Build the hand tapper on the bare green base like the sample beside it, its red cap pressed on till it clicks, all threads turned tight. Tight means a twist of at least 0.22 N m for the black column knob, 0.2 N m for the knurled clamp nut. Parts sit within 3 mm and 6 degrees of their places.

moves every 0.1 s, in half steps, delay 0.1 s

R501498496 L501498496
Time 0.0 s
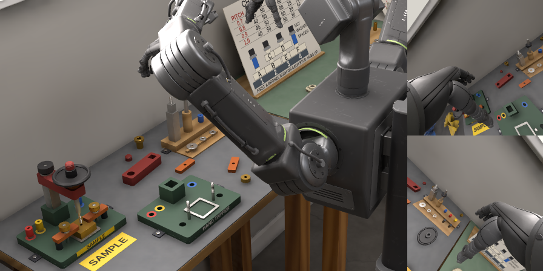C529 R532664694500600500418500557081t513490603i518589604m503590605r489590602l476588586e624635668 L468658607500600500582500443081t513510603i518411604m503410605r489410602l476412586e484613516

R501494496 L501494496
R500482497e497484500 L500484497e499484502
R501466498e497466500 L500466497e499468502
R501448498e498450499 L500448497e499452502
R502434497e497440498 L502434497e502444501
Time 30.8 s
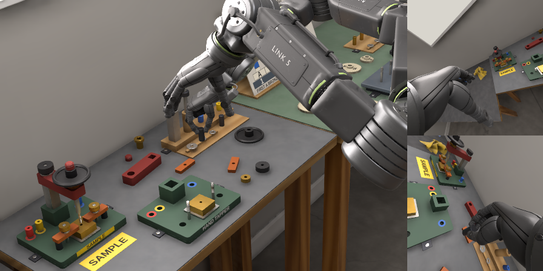C529 R484708629500600500401500511008t513529604i520551605m505550605r491535547l482535542e568641669 L488630508500600500596500472081t513510603i518411604m503410605r489410602l476412586e551614444

R465482358e414494414 Le502500501
R464490356499502502500e416504406
R464500356e419512398
R467520359499504502500e426524393
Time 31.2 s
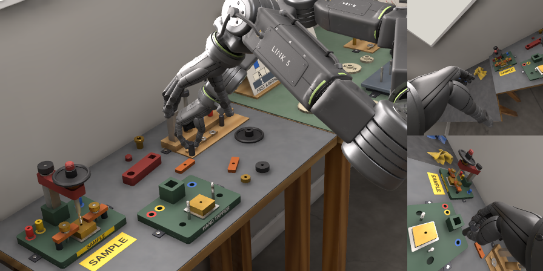C529 R478706606500600501401500513008t513529604i520551605m505550605r491535547l482535542e554639657 L488630508500600500596500472081t513510603i518411604m503410605r489410602l476412586e551614444

R468538365e434532389
R471566380e443550391 Le499498502
R476588399e456562399
R485604428
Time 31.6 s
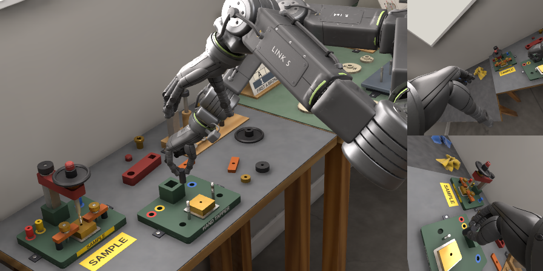C529 R472713585500600500401500515008t513529604i520551605m505550605r491535547l482535542e543644639 L488630508500600500596500472081t513510603i518411604m503410605r489410602l476412586e551614444

R491604456
R497586478
R500564493
R503540500
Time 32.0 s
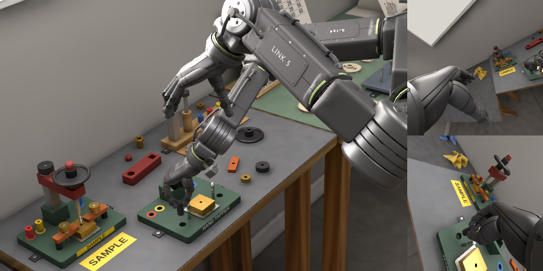C529 R470728577500600500401500515008t513529604i520551605m505550605r491535547l482535542e540655628 L488630508500600500596500472081t513510603i518411604m503410605r489410602l476412586e551614444

R502526501
R502514501
R502510501
R503504502
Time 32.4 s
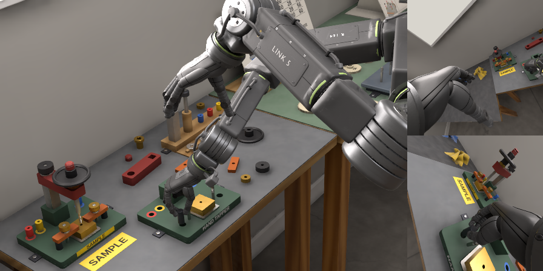C529 R470733577500600500401500515008t513529604i520551605m505550605r491535547l482535542e540658626 L488630508500600500596500472081t513510603i518411604m503410605r489410602l476412586e551614444

hold
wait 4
R503498502
R502498504
hold
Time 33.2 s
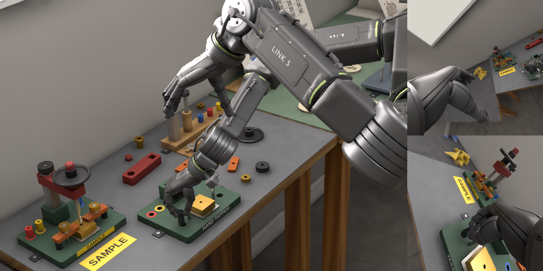C529 R470733577500600500401500515008t513529604i520551605m505550605r491535547l482535542e540659626 L488630508500600500596500472081t513510603i518411604m503410605r489410602l476412586e551614444

hold
R503498502
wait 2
R504498501
R507498500502500501500
R509500502503500502500
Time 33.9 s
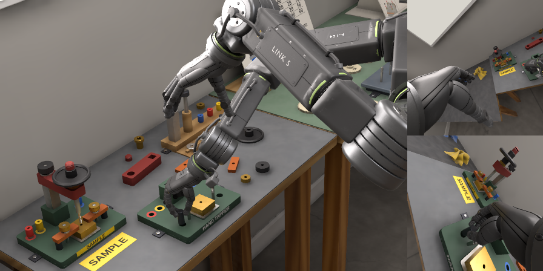C529 R470733577500600500401500515008t513529604i520551605m505550605r491535547l482535542e540659627 L488630508500600500596500472081t513510603i518411604m503410605r489410602l476412586e551614444

R506502502
R506504502
R504504501
R504506501
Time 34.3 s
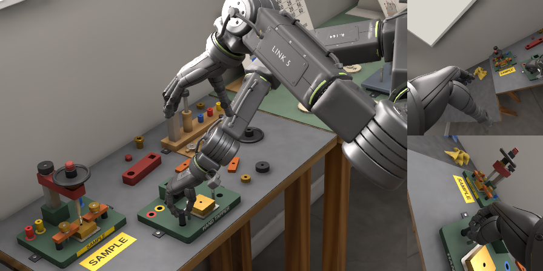C529 R471734577499600502401499514008t513529604i520551605m505550605r491535547l482535542e540659627 L488630508500600500596500472081t513510603i518411604m503410605r489410602l476412586e551614444

R502508501
R502512501
R502514501e500506493
R504514501e499506492
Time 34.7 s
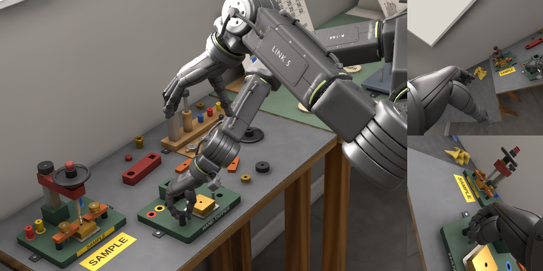C529 R471735577499600502401498514008t513529604i520551605m505550605r491535547l482535542e540660626 L488630508500600500596500472081t513510603i518411604m503410605r489410602l476412586e551614444

R504514501e499506492
R504512501
hold
hold
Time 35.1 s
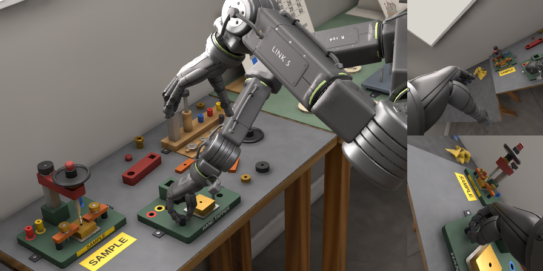C529 R471738577499600502401498514008t513529604i520551605m505550605r491535547l482535542e540661625 L488630508500600500596500472081t513510603i518411604m503410605r489410602l476412586e551614444

hold
Rt500506498i499496499m500497499
Rt500499500i500499500m500499500
Ri500501500m500501500
Rt500499500i500502500m500502500
Rt500498500i500502500m500503500
Rt500497500i500503500m500503500
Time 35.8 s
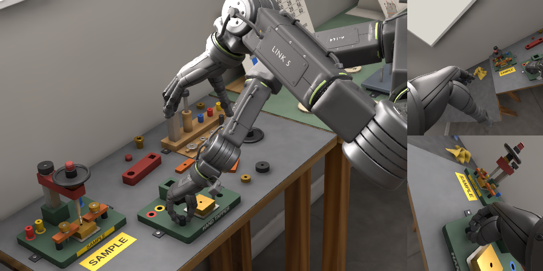C529 R471738577499600502401498514012t513527604i520552605m505551605r491535547l482535542e540661625 L488630508500600500596500472081t513510603i518411604m503410605r489410602l476412586e551614444

Rt500494500i500505500m500506500r500498503l500499503
Rr500498506
Rl501498505
Rr500500510l500499502
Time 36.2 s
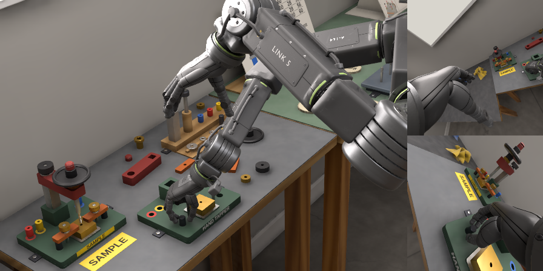C529 R471738577499600502401498514022t513522604i520557605m505557605r491534548l481534544e540661625 L488630508500600500596500472081t513510603i518411604m503410605r489410602l476412586e551614444

R502488504r501500510l500500501
R502460507l500500501
R510428520r500501507
R520398543r500500501l501499503e510432563
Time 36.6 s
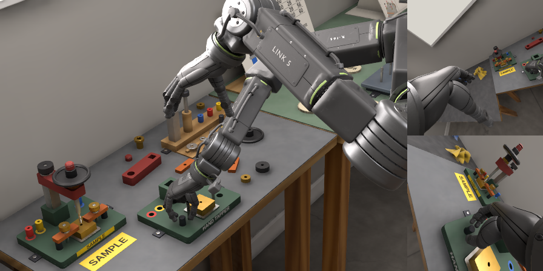C529 R471736577499600502401499515024t512521604i520558605m505558605r492534558l481533547e540660626 L488630508500600500596500472081t513510603i518411604m503410605r489410602l476412586e551614444

R534394574t500498500i500502500m500502500r500500497e523424588
R547410604e540428609
R553436626e557446619
R557460639498502499500e569462618
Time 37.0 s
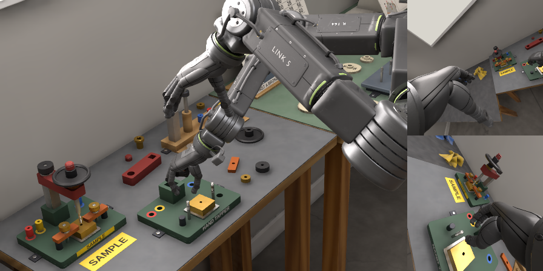C529 R475721586498600502401498514027t512520604i520559605m505560605r492534557l482532550e543649638 L488630508500600500596500472081t513510603i518411604m503410605r489410602l476412586e551614444

R559478643e580474616
R562492646e586482608 Le500496500
R564500647e594490602
R562506646e598492590
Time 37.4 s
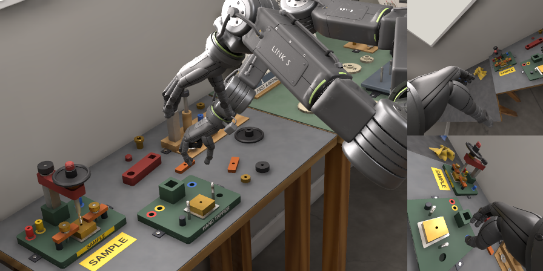C529 R483716608498600501401498515028t512519604i520560605m505560605r492534556l482532550e555644657 L488630508500600500596500472081t513510603i518411604m503410605r489410602l476412586e551614444

R561510647500500497500e599494581
R558512648e599498571
R554510647e603496563
R551510647e594498552
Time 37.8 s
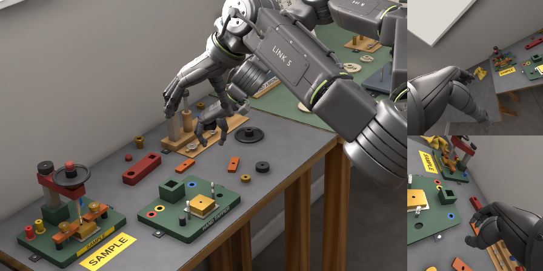C529 R493718632499600501401499515028t512519604i520560605m505560605r492534556l482532550e571643671 L488630508500600500596500472081t513510603i518411604m503410605r489410602l476412586e551614444

R548510648500502500500e593498543
R544508650e586506536
R536510651e577516528
R526508653500502500500e559510518
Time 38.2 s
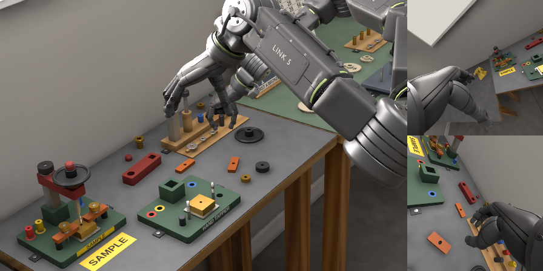C529 R500719655499600501401499515028t512519604i520560605m505560605r492534556l482532550e586643679 L488630508500600500596500472081t513510603i518411604m503410605r489410602l476412586e551614444

R512508655e534514511
R498508654e509514504
R486508647e485522496
R480514638501502498500
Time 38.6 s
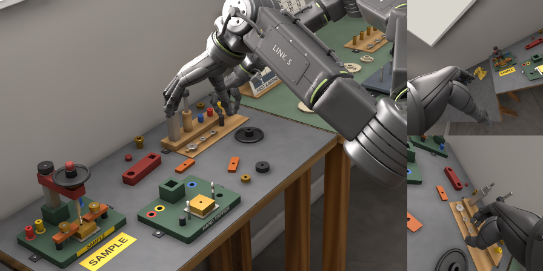C529 R503721679500600500401500516028t512519604i520560605m505560605r492534556l482532550e594645682 L488630508500600500596500472081t513510603i518411604m503410605r489410602l476412586e551614444

R479520613
R485526579
R492528544502500501500
R497524520
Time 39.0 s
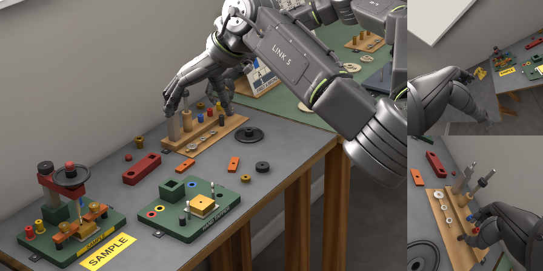C529 R500724699500600500401501517028t512519604i520560605m505560605r492534556l482532550e589650680 L488630508500600500596500472081t513510603i518411604m503410605r489410602l476412586e551614444

R499518504
R500512500
hold
hold
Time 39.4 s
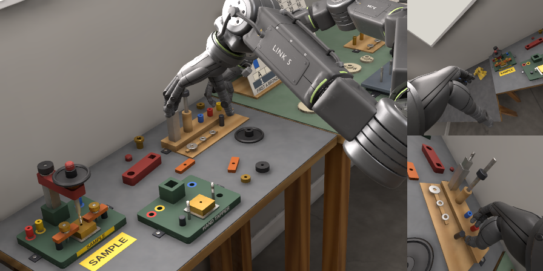C529 R499727702500600500401500517028t512519604i520560605m505560605r492534556l482532550e587653679 L488630508500600500596500472081t513510603i518411604m503410605r489410602l476412586e551614444

hold
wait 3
R504498495
hold
hold
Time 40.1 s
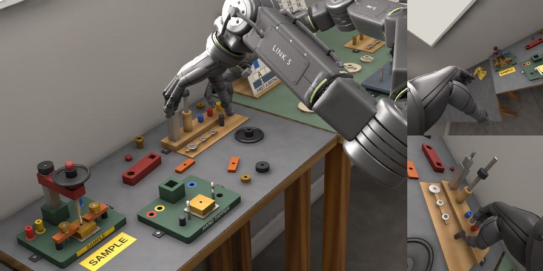C529 R499728702500600500401500517028t512519604i520560605m505560605r492534556l482532550e587653679 L488630508500600500596500472081t513510603i518411604m503410605r489410602l476412586e551614444

hold
hold
R501516498
R502532497t500502500i500497500m500497500
R502546497t501503500i499498500m500498500r500500499
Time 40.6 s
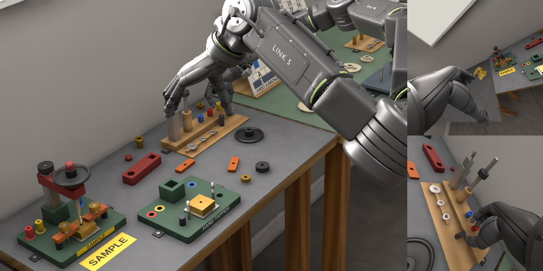C529 R499728701500600500401500517028t512519604i520560605m505560605r492534556l482532550e587653679 L488630508500600500596500472081t513510603i518411604m503410605r489410602l476412586e551614444

R503548500t501508499i499495499m500496499r500500498l500501499
R501542498t500501500i500499500m500499500r499500500l500501500
R503532500t500505499i500496499m500497499r500500499
R503518500t499498501i500501501m500500501r500500501l500500501
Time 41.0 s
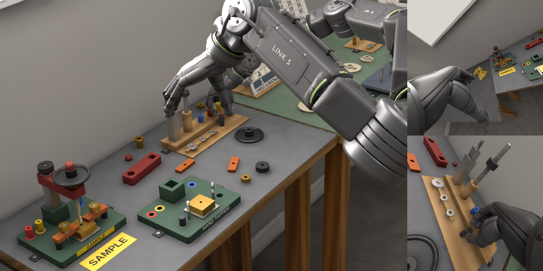C529 R499736701500600500401500517019t513524604i520556605m505557605r492534555l482533549e585657678 L488630508500600500596500472081t513510603i518411604m503410605r489410602l476412586e551614444

R502508497i500501500
Rt500497501
Rt500502500i500497500m500497500
Rt500506500i500496500m500494500
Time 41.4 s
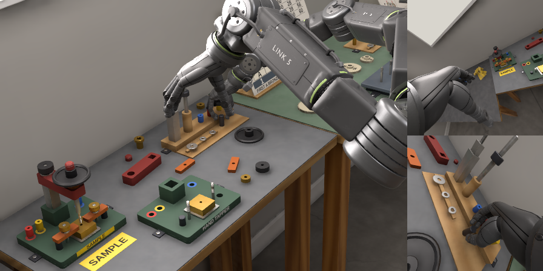C529 R499738701500600500401500517021t512523605i520556605m505557606r492534556l482533550e584659677 L488630508500600500596500472081t513510603i518411604m503410605r489410602l476412586e551614444

Ri500495500
Rt500505500i500495500m500494500
Rt500501500i500495500m500494500
Rm500499499
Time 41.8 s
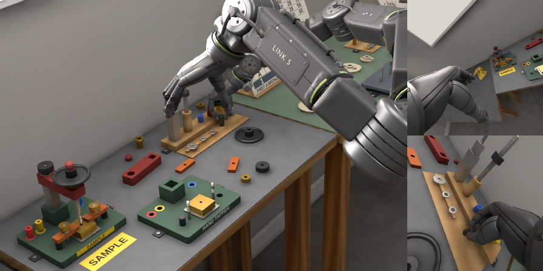C529 R499738701500600500401500517012t513527605i520552605m505551606r492534556l482533550e584659677 L488630508500600500596500472081t513510603i518411604m503410605r489410602l476412586e551614444

Rt501508498i500498499m500497498r500500499
Rt501515495i499497498m500496497r500500497l500500498
R501496496t502518494i499495498m500493497
R501482478i498493497l501500498
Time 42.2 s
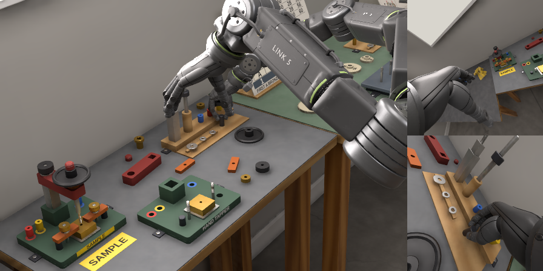C529 R499738701500600500401500517009t513528605i520550605m505550606r492534555l482533550e584659677 L488630508500600500596500472081t513510603i518411604m503410605r489410602l476412586e551614444

R500468454t501515495m500492496r500500498l501500498e504462508
R498464418t501514495r500500498e508450509
R496470386r500500498l500500498e505458506
R495478365e500472503
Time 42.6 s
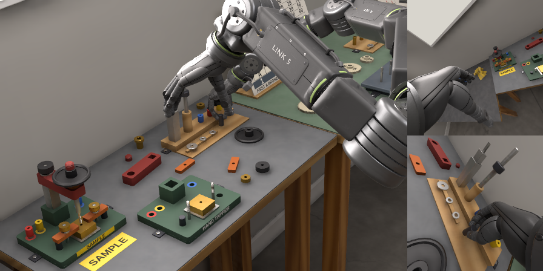C529 R499735696500600500401500517009t513529604i520551605m506550605r492534552l483533547e585654678 L488630508500600500596500472081t513510603i518411604m503410605r489410602l476412586e551614444

R495482355r500500498l500500498e496486499
R493486354e486496495
R493486354
R493488354i499493498r500501498l500501498
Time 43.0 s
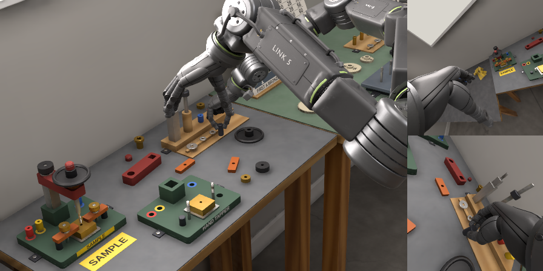C529 R498732674500600501401500517009t513529604i520550605m506550605r492534550l482533545e585651679 L488630508500600500596500472081t513510603i518411604m503410605r489410602l476412586e551614444

R493486354
R493488354
R493488354e446512472
R493488354r499501499l500501500e437510464
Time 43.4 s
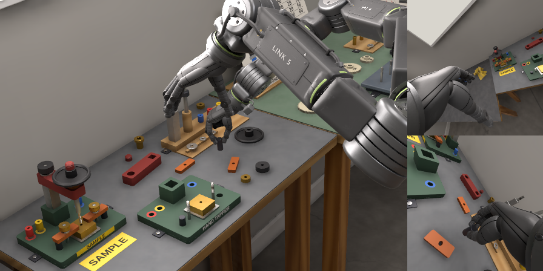C529 R496731651500600501401500517009t513529604i520550605m506550605r492534548l482534543e580653676 L488630508500600500596500472081t513510603i518411604m503410605r489410602l476412586e551614444

R493488354498498499500e430510457
R495488355e428514450
R494490357e425516443
R495494365499498502500e428516440
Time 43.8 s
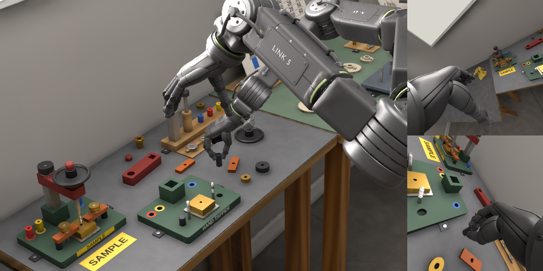C529 R495729628500600500401500517009t513529604i520550605m506550605r491535547l482535543e570655670 L488630508500600500596500472081t513510603i518411604m503410605r489410602l476412586e551614444

R497504379e435520440
R498512410
R500520444
R501522473
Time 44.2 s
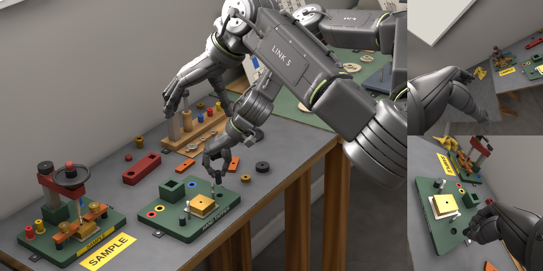C529 R494729608500600500401500516009t513529604i520550605m506550605r491535547l482535543e560658661 L488630508500600500596500472081t513510603i518411604m503410605r489410602l476412586e551614444

R503520490
R502514497
hold
hold
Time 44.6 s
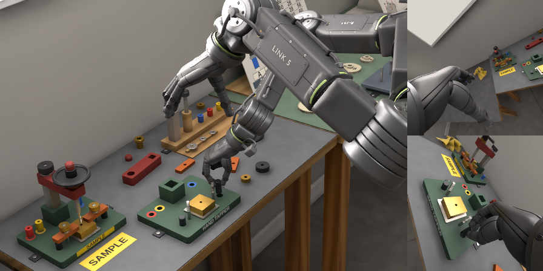C529 R493733604500600500401500516009t513529604i520550605m506550605r491535547l482535543e558660659 L488630508500600500596500472081t513510603i518411604m503410605r489410602l476412586e551614444

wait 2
R503500502
hold
R504500501500500503500
R507500500502500504500
R507502500
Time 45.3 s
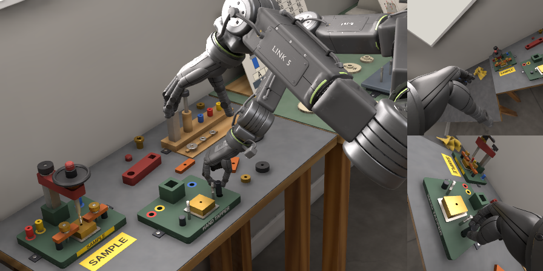C529 R494733605500600500401500516009t513529604i520550605m506550605r491535547l482535543e558661659 L488630508500600500596500472081t513510603i518411604m503410605r489410602l476412586e551614444

R507504500502500504500
R504506501
R503508500
R502510501
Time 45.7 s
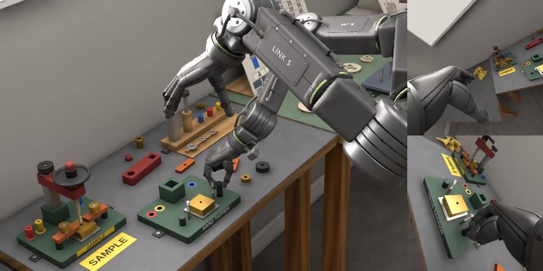C529 R494734605498600501401498516009t513529604i520550605m506550605r491535547l482535543e558662659 L488630508500600500596500472081t513510603i518411604m503410605r489410602l476412586e551614444

R503512500
R502514501
R502514501
R502514501
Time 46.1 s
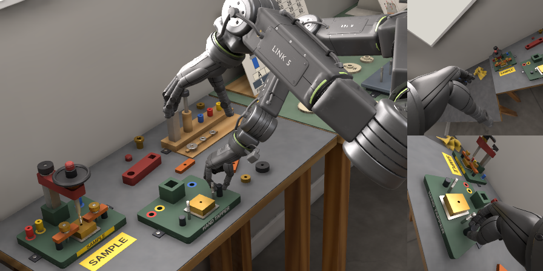C529 R494736604497600501401497516009t513529604i520550605m506550605r491535547l482535543e558663658 L488630508500600500596500472081t513510603i518411604m503410605r489410602l476412586e551614444

R504512501
R504508501
hold
hold
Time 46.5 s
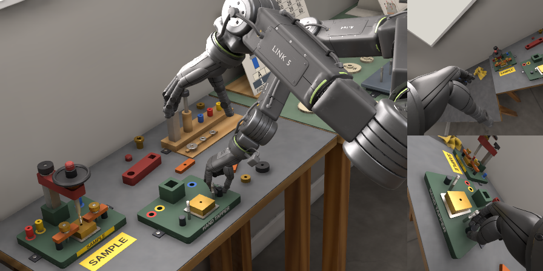C529 R494738605497600501401497516008t513529604i520550605m506550605r491535547l482535543e558664658 L488630508500600500596500472081t513510603i518411604m503410605r489410602l476412586e551614444

R502502501t501511496i499494498m499494498r500501500
Rt500504499i500498499m500498499
Rt500499500i500501500m500501500r500499500
Rt500499500i500502500r500499500
Rt500498500i500502500m500502500
Rt500498500i500502500m500502500
Rt500494500i500505500m500506500r500500501l500499501
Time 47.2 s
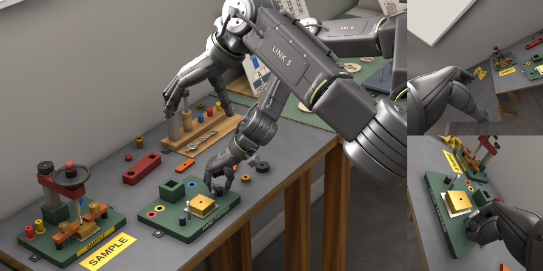C529 R494739605497600501401497516013t513527605i520553605m505552605r491535547l482535543e558665658 L488630508500600500596500472081t513510603i518411604m503410605r489410602l476412586e551614444

R503498500t500494500m500506500
Rr500499505l501498503
Ri499502500r500499504l501499505
R503494502
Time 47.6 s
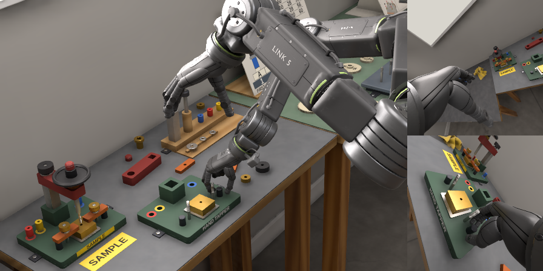C529 R494739605497600501401497516024t513521605i521557605m506558605r492534549l482534545e558665658 L488630508500600500596500472081t513510603i518411604m503410605r489410602l476412586e551614444

R504476505r500500502l500500503e500478507
R506454515t500498500i500502500m500502500
R513442545500502500500t500495500i500504500m500504500r500500502
R521444579498504499500r500500502l500500501
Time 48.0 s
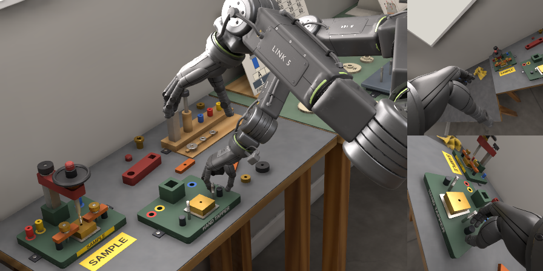C529 R494736605497600501401497516026t512520605i520559605m506559605r492534553l482533549e558662659 L488630508500600500596500472081t513510603i518411604m503410605r489410602l476412586e551614444

R529458607500506497500t500497500
R532476623500508497500r500500501e576468565
R534492630500508497500e578472559
R534500630500508497500
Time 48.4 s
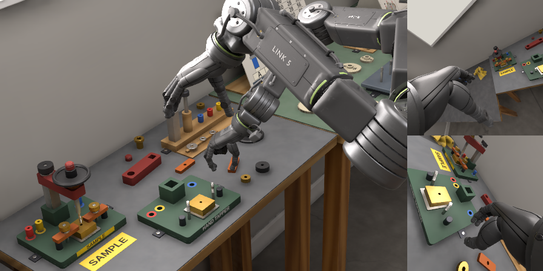C529 R498729619498600501402498518034t512516605i520562605m506562605r492534555l482533550e568657668 L488630508500600500596500472081t513510603i518411604m503410605r489410602l476412586e551614444

R532510620500508497500
R529516607
R522522580498504499500
R514526554
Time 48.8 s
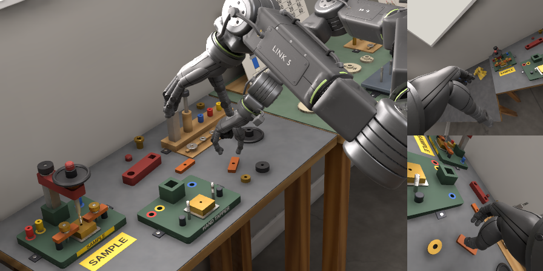C529 R503730638500600500403500522034t512516605i520562605m506562605r492534555l482533550e580654676 L488630508500600500596500472081t513510603i518411604m503410605r489410602l476412586e551614444

R508524526
R504522511
R503514502
R503510500
